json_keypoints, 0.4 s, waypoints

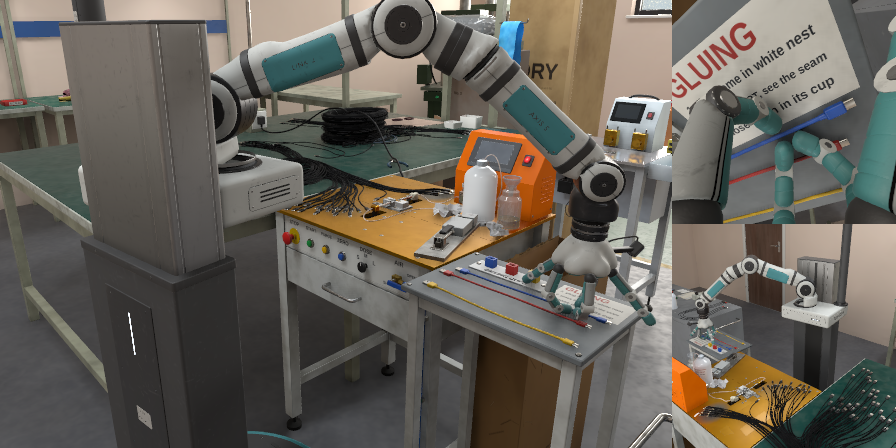R 398 -556 780, 1 3 -100, -100 6 -1, 17, tips 0 -17 133, 112 -36 130, 9 13 132, -10 14 132, -113 -37 129. Base. Camera -571 -832 1277, 71 62 -33, 66 -75 -1
{"arm": {"points": [396.8, -559.3, 900.2, 416.2, -557.0, 780.4, 379.5, -554.9, 780.2], "thumb": [0.0, -16.7, 132.7], "index": [112.2, -36.4, 129.7], "middle": [9.5, 12.8, 132.2], "ring": [-9.6, 13.5, 132.5], "little": [-112.8, -36.7, 129.0]}, "base": [0.0, 0.0, 0.000]}

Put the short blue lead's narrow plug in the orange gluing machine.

{"arm": {"points": [396.5, -558.8, 899.3, 411.8, -556.2, 779.5, 383.3, -554.7, 779.3], "thumb": [0.0, -11.7, 132.7], "index": [112.6, -36.4, 129.4], "middle": [6.5, 8.8, 132.2], "ring": [-6.6, 9.5, 132.5], "little": [-112.5, -36.4, 128.8]}, "base": [-0.1, -0.1, 0.000]}
